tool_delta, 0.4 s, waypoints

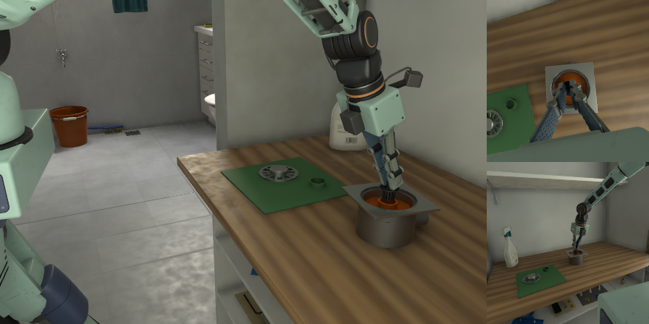R 267 329 740, 38 91 17, 40 0 -91, 11. Camera 449, 0 37 93, 100 1 0

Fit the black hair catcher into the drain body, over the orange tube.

R495500509500500500496
